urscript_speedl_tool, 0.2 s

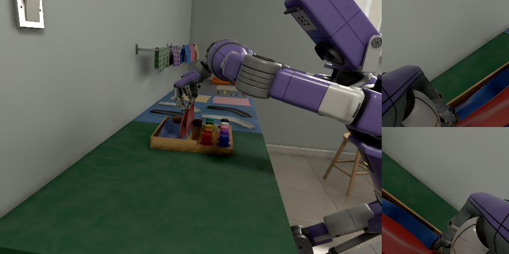R 6 229 1206, -2 100 0, -100 -2 6, 0, tips 16 34 123, 21 44 124, 5 42 123, -13 47 122. L -12 232 1000, -2 100 -1, 99 2 -11, 0, tips 17 -31 124, 21 -44 124, 4 -43 123, -13 -47 122. Base. Camera 385, 2 29 96, 100 -6 0

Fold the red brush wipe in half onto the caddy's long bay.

speedl(in_tool([0.004, -0.004, 0.033, 0.00, 0.00, 0.00]), a=5) # right
rq_move(255) # right
set_thumb([0.000, 0.000, 0.000]) # right
set_index([0.000, 0.000, 0.000]) # right
set_middle([0.000, 0.000, 0.000]) # right
set_ring([0.000, 0.000, 0.000]) # right
speedl(in_tool([-0.002, 0.005, 0.041, 0.01, 0.02, 0.00]), a=5) # left
rq_move(255) # left
set_thumb([0.000, 0.000, 0.000]) # left
set_index([0.000, 0.000, 0.000]) # left
set_middle([0.000, 0.000, 0.000]) # left
set_ring([0.000, 0.000, 0.000]) # left
set_base([0.000, 0.000, 0.00])
